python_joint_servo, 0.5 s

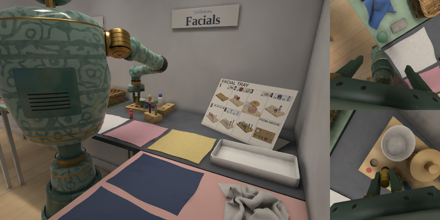R joints 64 52 -75 80 94 -84 46, 525 -369 70, 12 0 -99, 11 -99 2, 22. L joints 96 25 -94 122 121 -104 130, 344 59 228, 0 0 -100, 0 -100 0, 110. Torso joints 375. Base. Camera -855 -193 448, 91 -26 -31, -27 -96 1
right.servo_j([1.116, 0.910, -1.306, 1.393, 1.641, -1.470, 0.801])
right.gripper.move(0.022)
left.servo_j([1.671, 0.439, -1.646, 2.126, 2.112, -1.821, 2.261])
left.gripper.move(0.110)
torso.move(0.375)
base.move(0.000, 0.000, 0.000)

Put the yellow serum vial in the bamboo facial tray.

right.servo_j([1.105, 0.898, -1.305, 1.373, 1.629, -1.453, 0.787])
right.gripper.move(0.016)
